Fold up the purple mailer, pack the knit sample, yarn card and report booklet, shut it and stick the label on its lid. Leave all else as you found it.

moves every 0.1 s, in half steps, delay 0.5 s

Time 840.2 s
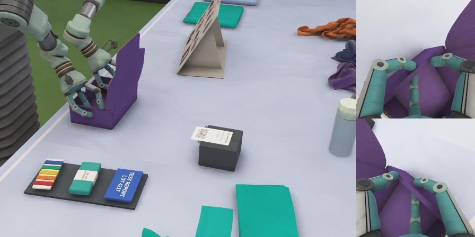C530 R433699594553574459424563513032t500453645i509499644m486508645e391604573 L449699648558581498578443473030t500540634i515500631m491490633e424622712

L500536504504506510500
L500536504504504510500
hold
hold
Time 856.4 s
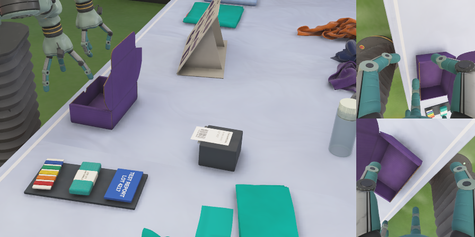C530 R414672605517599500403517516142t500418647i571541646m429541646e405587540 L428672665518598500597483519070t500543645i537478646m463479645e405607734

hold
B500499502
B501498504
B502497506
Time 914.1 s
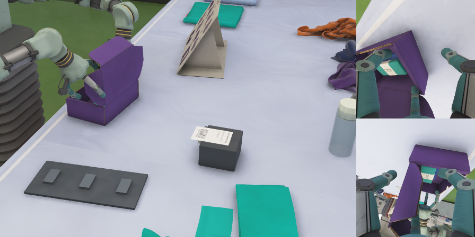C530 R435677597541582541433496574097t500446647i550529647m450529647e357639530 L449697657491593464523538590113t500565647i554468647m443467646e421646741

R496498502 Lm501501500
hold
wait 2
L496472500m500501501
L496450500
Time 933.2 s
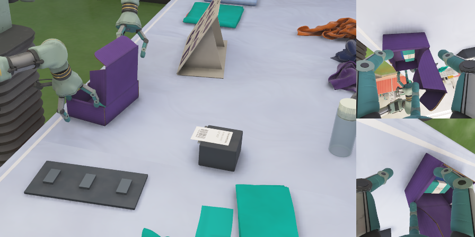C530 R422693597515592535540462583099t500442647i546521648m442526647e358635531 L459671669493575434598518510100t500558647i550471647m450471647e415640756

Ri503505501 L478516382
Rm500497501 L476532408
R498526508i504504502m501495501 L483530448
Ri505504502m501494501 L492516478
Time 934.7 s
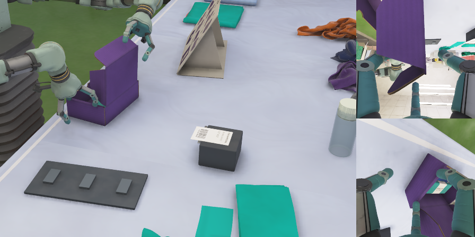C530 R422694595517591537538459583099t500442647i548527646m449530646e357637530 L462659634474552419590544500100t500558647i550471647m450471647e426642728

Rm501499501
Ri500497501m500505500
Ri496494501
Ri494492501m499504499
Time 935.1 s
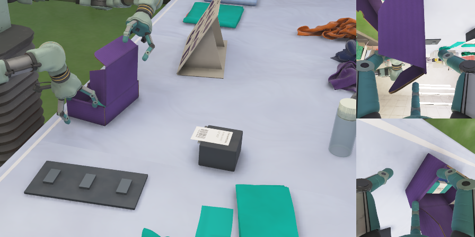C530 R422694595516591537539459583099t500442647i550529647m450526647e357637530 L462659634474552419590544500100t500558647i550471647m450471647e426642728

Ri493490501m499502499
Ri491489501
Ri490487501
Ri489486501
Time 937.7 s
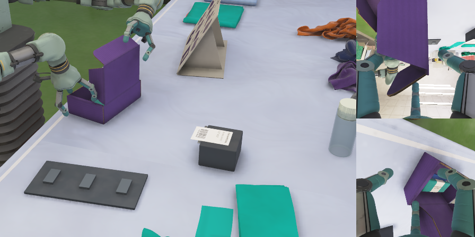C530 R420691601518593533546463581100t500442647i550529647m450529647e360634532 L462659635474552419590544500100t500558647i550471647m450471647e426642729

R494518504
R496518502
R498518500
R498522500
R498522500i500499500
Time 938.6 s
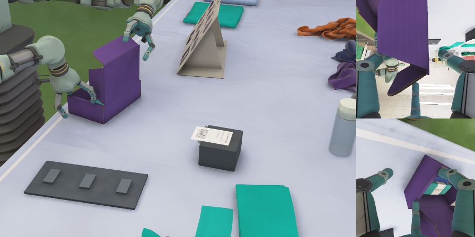C530 R419693601518592533546462580101t500442647i550531646m450530646e359637531 L462658635474552419590544500100t500558647i550471647m450471647e426642728

Ri499494502m498496502
hold
Ri498494502m498496502 L494496502502502502500
Ri498494501m497495501 L472482512514508510500
Ri498493501m497495501 L446468517528516520500
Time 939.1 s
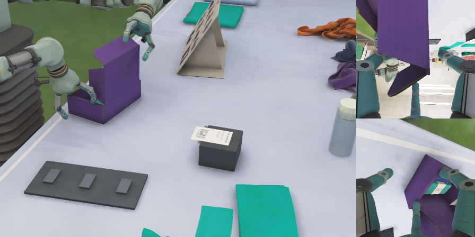C530 R420693601519592535546461580101t500442647i551531646m451531646e359637531 L462659634474552419590544500100t500558647i550471647m450471647e426642728

L424462515539516531500
Ri498493501 L416472503543510537500
Rm497496501 L424488495536508527500
Ri498493501 L436504493526510512500
L446512493518514500500
Ri498492501m496495501 L448516491516514498500t500498500
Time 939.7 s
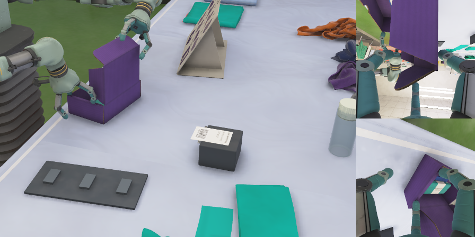C530 R420693601519592535546460580101t500442647i551530646m451530647e359637531 L456656637466557426586551499100t500558647i550471647m450471647e427635727

Ri497492501 L454518487512512498500
L462520483510510498500
L476516488506508500500
Rm496496501
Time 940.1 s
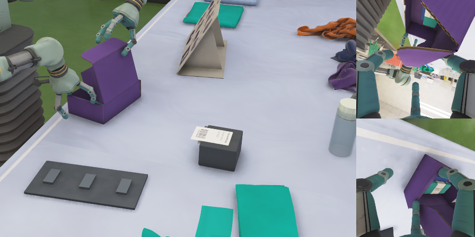C530 R420693601519592535546460579101t500442647i551530646m451529647e359637531 L443654637453566441579561507100t500559646i550471647m450471647e427631725

Ri497492502 L496502498t500498501
Ri497491502
Rm495496501
Ri497491501 L494502498t500498500
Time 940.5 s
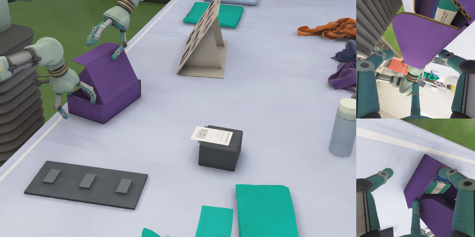C530 R420693602519592535546460580100t500442647i551530646m450529647e359637531 L436658635451571450580559506100t500559646i550471647m450471647e428630722

L480512488502504502500
L468526473506510502500
L479538462510512508500t500498500
L499546456512510512500
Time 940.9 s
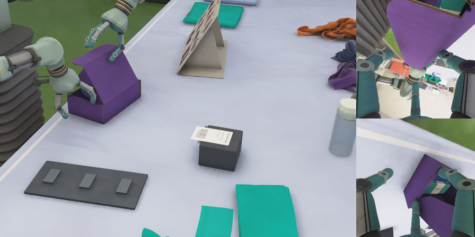C530 R420693602519592535546460579100t500442647i550530647m450529647e359637531 L435658634450571451580560505100t500558647i550471647m450471647e428631721

L517550454514506518500
Rm495497500 L521550458512506514500
L510544474502504500500t500501500
L496538494490502480500
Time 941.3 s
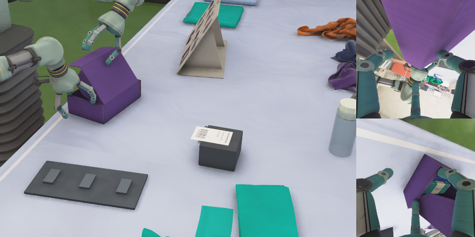C530 R419693602519592535546460579100t500442647i550529647m450529647e359637531 L431662630447572455580560503099t500557647i550471647m450471647e428632717

Ri497490500 L490536506482498470500t500503500
L490534510483498468500
L496530506484498472500t500503500i499502500
L498524504488500478500t500504500
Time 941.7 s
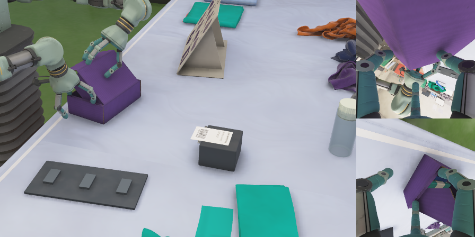C530 R420693601519592535546460579100t500442647i550530647m450529647e359637531 L434670623440570462575566504098t500555647i550471647m450471647e428633703

Rm497498500 L500516502i498505500
Ri498490501 L502508502496500494500
Li497507500
Rm498498501 Li497507500
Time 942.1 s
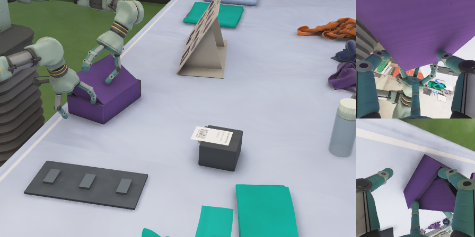C530 R419693602519592535546460579101t500442647i550529646m448528646e359637531 L432676624454576455586551498100t500556647i551468647m450471647e428638713

Li497508500
Lt500503500
Li497508500
Ri497489501
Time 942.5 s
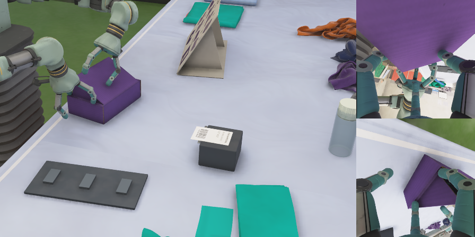C530 R419693602519592535546460579101t500442647i550530646m449528646e359637531 L432678624458577453589546497102t500558647i552468646m450471647e428640715

Rm498498501 Li496508501
hold
Lt500502500i496508501
Li496508500
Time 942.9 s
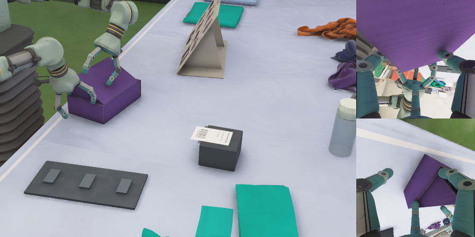C530 R419693602519592535546460579101t500442647i551530646m449529646e359637531 L432678624458577452589546497101t500558647i551469646m450471647e428640715

hold
Ri497488501 Li496508500
Rm498499501
hold
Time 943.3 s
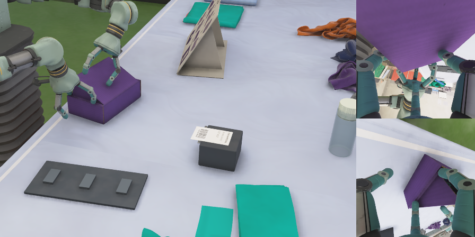C530 R420693602519592535546460579101t500442647i551530646m449529646e359637531 L432678624458577452589546497101t500558647i551470647m450471647e428640715

hold
L508502498
Rm498499501 L512500496t500501500
L514500496
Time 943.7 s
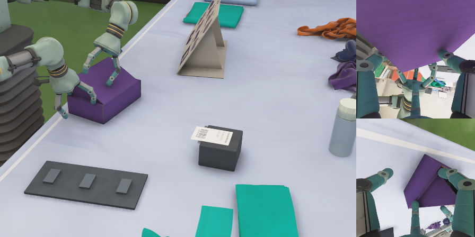C530 R420693602519592535546460579101t500442647i551529646m449529647e359637531 L432678624458577452589546497100t500558647i550471647m450471647e428640715

hold
Ri496488501 Lt500499500
hold
hold
Rm499499500 L498508504492498488500
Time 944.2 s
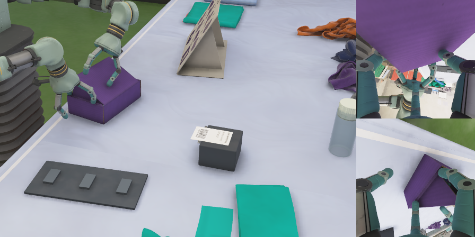C530 R420693601519592535547460579101t500442647i551529646m450529647e359637531 L433678623457577453588547497101t500559647i551471647m450471647e428640714

L490516508486498478500
Ri495487501 L484520512484500470500
L482520514484500470500
L482520512484500472500i496507500
L484520512484500476500t500499500
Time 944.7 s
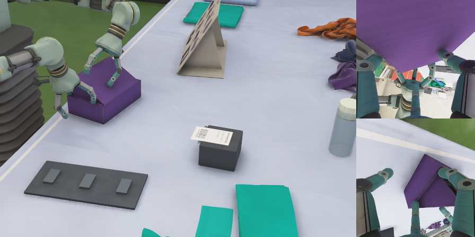C530 R420693601519592535547460579101t500442647i551529647m450529647e359637531 L433678623458577452589546497100t500558647i551471646m450471647e428640715

R496520502494500502500 L490514508490500484500
Li498504501
Rm499499501 L500502502t500498500i499503501
hold
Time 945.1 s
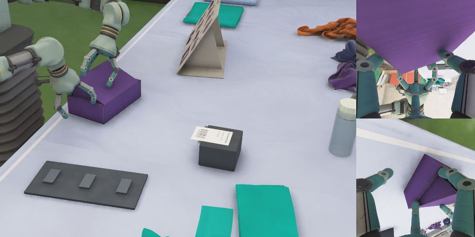C530 R420693601519592535547460579101t500442647i551529647m450529646e359637531 L430682625472579445595530494099t500559647i549473647m450471647e426644724

Ri494488501 Lt500498500i499502500
Li499502500
hold
Li500502500
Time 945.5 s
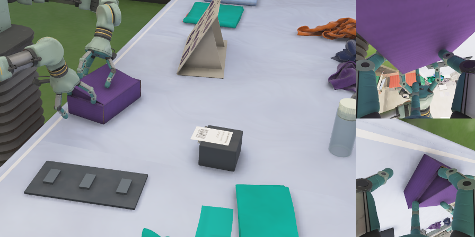C530 R420693602519592535547460579100t500442647i551529647m449529646e359637531 L429684626477578442597523492099t500559646i549474647m450471647e425646727

Rm499500501
L498498504502500500500i500502500
L486492518512500506500
L471486532522500512500
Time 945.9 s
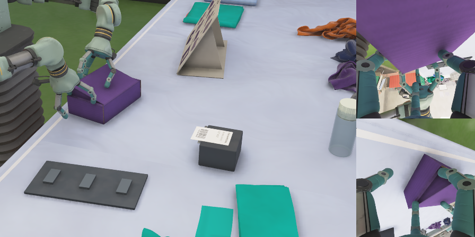C530 R420693602519592535547460579100t500442647i551529647m449529646e359637531 L429684626477578442597523493099t500558646i549472647m450471647e425646727

Rm500500501 L457482537524500518500i501500500
R496518500 L447482535518500520500i501498500
R496506502 L441486533512500520500t500498501
R496488498 L443490531510500518500i500498500
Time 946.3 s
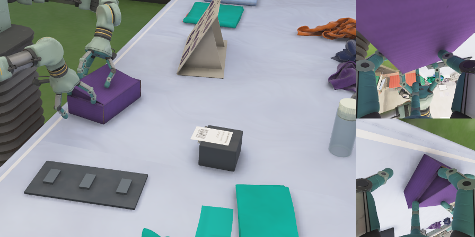C530 R420693602519592535547460579100t500442647i551529647m449529647e359637531 L428684627477579443597523493099t500558646i550473647m450471647e425646728

R490468490 L460494521
R486454480i495493500 L480498510
R486458482i502506499m501500499 L490506504502500504500
Ri504510499 L494514502502500504500t500500499
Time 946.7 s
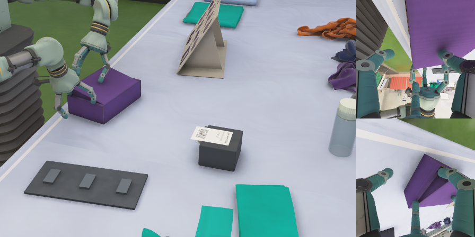C530 R419693601519592535547460579100t500442647i551529647m449529647e359637531 L420681633469582453594534496099t500558646i550472647m450471647e426641729

Ri505510499 L494524502
L496526502t500501500
Ri502503500 L498524502t500501500
L498516500
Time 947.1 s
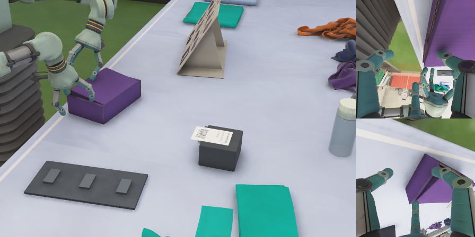C530 R418687599518593533547462580094t500442647i545519647m449529647e357633530 L415681636465582455592538498099t500557647i550471647m450471647e425642731

L498508500
Lt500502500
hold
hold
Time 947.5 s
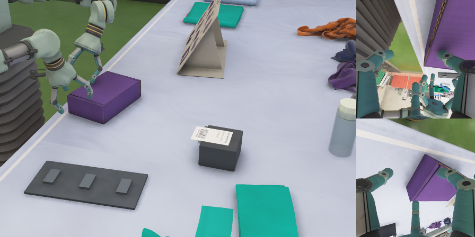C530 R418687598518593533547463580099t500442647i550528647m450529647e357633530 L415685636463582456592540498099t500557647i550471647m450471647e425644731

R496476502488474492500t500506500i496498500m504497500 L506472518510504484500t500503501
R490456504476446484500t500513500i490494500m510494500e516446510 L515444538523508466500e508460498
R486444506466424477500i490494500m511494500 L531424565535512445500t500502500
R480452508464418479500i490494500m511494500e516454512 L539432583543514435500t500499500e502348504
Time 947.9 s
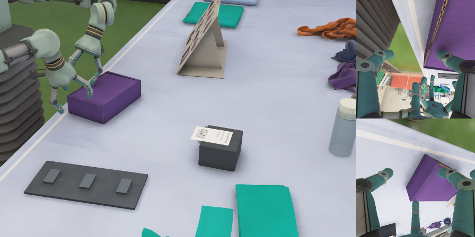C530 R418687598518593533547463580100t500442647i550529647m450529647e357633530 L415686636464582456592539498098t500557646i550471647m450471647e425645731

R480460508464418481500t500508500i490494500m511494500e520438520 L543446589547516429500
R478468508464418485500t500504500i496498500m503499500 L539460583547514433500t500499500
R480470506462416487500t500510499i489494498m511494498 L523476554533510455500
R478478506462414489500t500503500i497499500m503498500 L512490526518506478500
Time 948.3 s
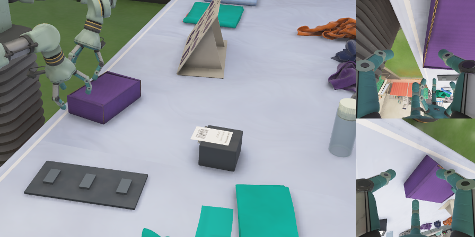C530 R417681598518595527522470593082t500452647i543525647m457524647e359625531 L418679642477591466597523498100t500559647i550471647m450471647e426638731

R480480506464414493500t500505500i496498500m503498500 L502498506506502494500
R480482508464416495500t500510498i489493497m511493497 L500498500
R482484508464416499500t500522493i474485489m525485489
R484486506466420499500t500504499i495497499m505497499
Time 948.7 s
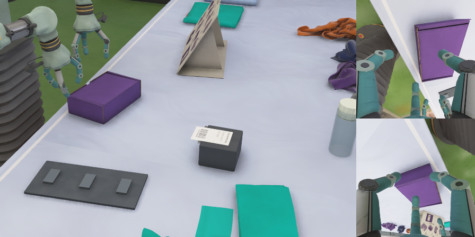C530 R413675599517597514470492595064t500459647i535520647m466520646e362614534 L426672656514599492598485490100t500558647i550471647m450471647e424611731

R490490504476444502500t500493502i509505503m491505503
Ri516509506
R498498500
R498500500500498500500
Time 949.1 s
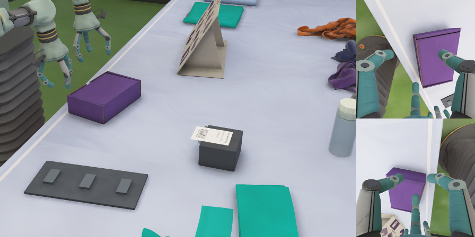C530 R410673600517599501426512567036t500472644i522513644m478512643e365605539 L426672657516599495598483489100t500558647i550471647m450471647e424610730

hold
R498498500
hold
hold
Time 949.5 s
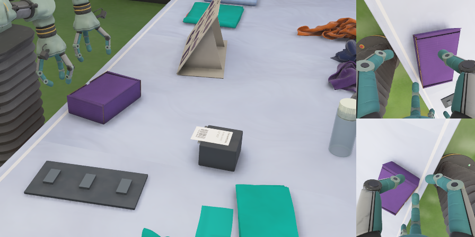C530 R409672600517598495412517545052t500465646i529517646m471517646e366601542 L426672657516599495598483489100t500558647i550471647m450471647e424610730

hold
L496498500
L494498498
hold
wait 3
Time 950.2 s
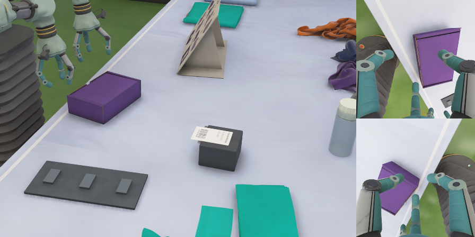C530 R409672600517598495412517544054t500465646i531518646m470517646e366601542 L426672657516599495598483489100t500558647i550471647m450471647e424610730

B502500508
B507499522
B513499540
B518499554
B521499564
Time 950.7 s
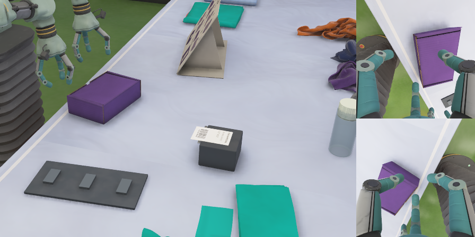C530 R409672600517598495412517544054t500465646i531518646m470517646e366601542 L426672657516599495598483489100t500558647i550471647m450471647e425610729

B522499570
L496496502 B522499570
B521499566
B518499556
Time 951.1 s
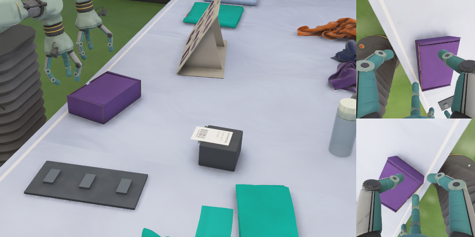C530 R419672608517598497408517535054t500465646i531518646m470517646e382601547 L430672666517599496599483499100t500558647i550471647m450471647e421610739

B513499543
B508499526
hold
hold
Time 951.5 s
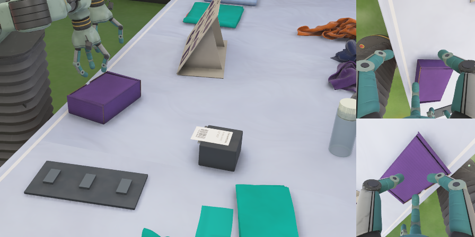C530 R436672628517598500403517517054t500465646i531518646m470517646e411601560 L435672687517599500597483518100t500558647i550471647m450471647e413610756

hold
hold
hold
hold
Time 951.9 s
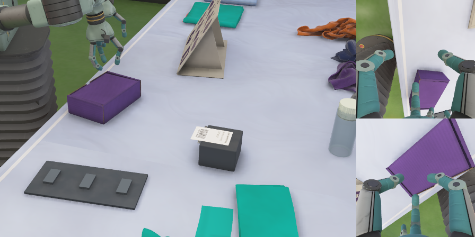C530 R442672637517598501402517508054t500465646i531518646m470517646e423601567 L436672696517599501595483526100t500558647i550471647m450471647e407610763

hold
hold
R522490470498504490500
R551482441494506482500
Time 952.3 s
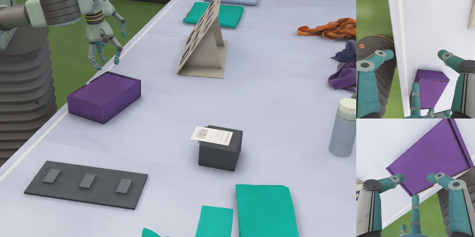C530 R441672637517598501402517508054t500465646i531518646m470517646e423601567 L436672696517599501595483526100t500558647i550471647m450471647e408610763

R580482409492508476500
R592486395492508476500
R600492388494508476500
R602496388494508478500
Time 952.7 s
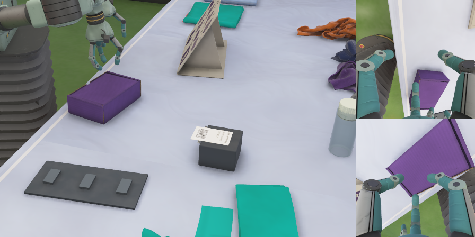C530 R442672636519598501402518509054t500465646i531518646m470517646e423601566 L436672696517599501595483526100t500558647i550471647m450471647e408610763

R602498388494506478500
R600500388494506478500
R600504388494506478500e477526460
R600506388494506476500e482524470
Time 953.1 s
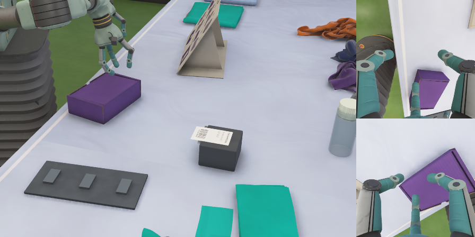C530 R458669618532595496406532513054t500465646i531518646m470517646e416601555 L436672696517599501595483526100t500558647i550471647m450471647e408610763

R600508388494508476500e488530476
R600508390494508476500
R600512390496506476500
R596516396496506476500
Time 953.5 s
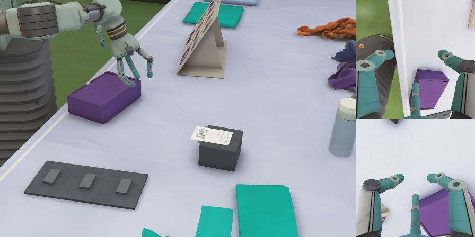C530 R477670598544590492412544515054t500465646i531518646m470517646e411605546 L436672696517599501595483526100t500558647i550471647m450471647e408610763

R584524407496506474500
R565528429496506476500
R539520459496504482500
hold
